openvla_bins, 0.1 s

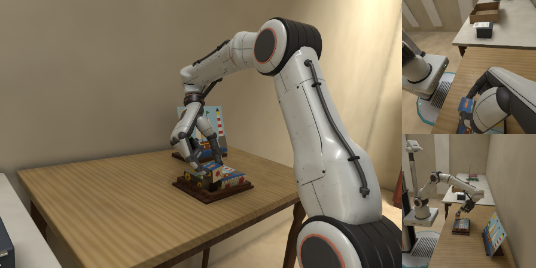R 28 88 782, 52 85 -5, -71 40 -58, 19, tips 21 39 176, 22 95 178, 9 64 90, -14 60 80, -31 60 72. Base. Camera 349, 11 -97 -21

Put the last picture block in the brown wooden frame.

128 133 131 128 128 128 6 128 128 128 128 128 128 128 128 128 128 128 128 128 128 128 128 128 128
